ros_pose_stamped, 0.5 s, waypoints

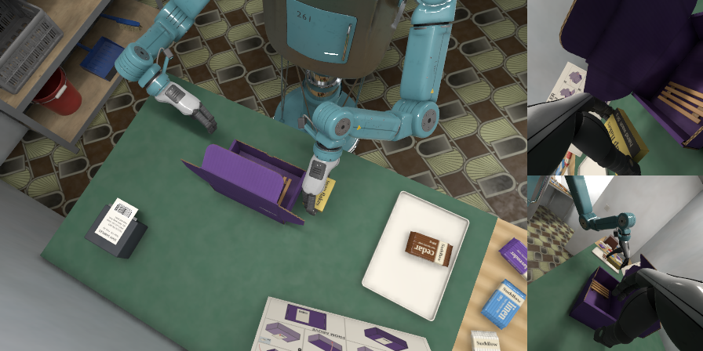R 503 -189 1030, 6 25 -97, 22 94 26, 63, tips 16 8 125, 21 86 125, 4 86 125. L 552 173 989, 1 22 -97, -100 4 0, 87, tips 15 4 125, 22 -100 126, 4 -97 125. Base. Camera 790 201 1847, -25 -20 -95, -41 91 -8
right_pose: {position: {x: 0.5035, y: -0.1892, z: 1.0304}, orientation: {x: 0.112, y: 0.985, z: 0.131, w: 0.016}}
right_gripper: {position: 0.0634}
right_thumb: {thumb_x: 0.0157, thumb_y: 0.0078, thumb_z: 0.1246}
right_index: {index_x: 0.0208, index_y: 0.0865, index_z: 0.1251}
right_middle: {middle_x: 0.0044, middle_y: 0.0860, middle_z: 0.1250}
left_pose: {position: {x: 0.5516, y: 0.1730, z: 0.9886}, orientation: {x: -0.689, y: 0.716, z: 0.078, w: 0.082}}
left_gripper: {position: 0.0874}
left_thumb: {thumb_x: 0.0149, thumb_y: 0.0041, thumb_z: 0.1246}
left_index: {index_x: 0.0217, index_y: -0.0996, index_z: 0.1262}
left_middle: {middle_x: 0.0041, middle_y: -0.0969, middle_z: 0.1252}
base: {forward: 0.0000, left: 0.0000, turn_left: 0.000}

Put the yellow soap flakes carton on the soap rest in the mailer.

right_pose: {position: {x: 0.5035, y: -0.1895, z: 1.0303}, orientation: {x: 0.112, y: 0.985, z: 0.131, w: 0.016}}
right_gripper: {position: 0.0626}
right_thumb: {thumb_x: 0.0152, thumb_y: 0.0081, thumb_z: 0.1246}
right_index: {index_x: 0.0207, index_y: 0.0867, index_z: 0.1251}
right_middle: {middle_x: 0.0043, middle_y: 0.0855, middle_z: 0.1256}
left_pose: {position: {x: 0.5637, y: 0.0917, z: 0.9818}, orientation: {x: -0.688, y: 0.717, z: 0.078, w: 0.082}}
left_gripper: {position: 0.0722}
left_thumb: {thumb_x: 0.0154, thumb_y: -0.0049, thumb_z: 0.1260}
left_index: {index_x: 0.0209, index_y: -0.0961, index_z: 0.1268}
left_middle: {middle_x: 0.0041, middle_y: -0.0914, middle_z: 0.1252}
base: {forward: 0.0002, left: -0.0001, turn_left: 0.000}
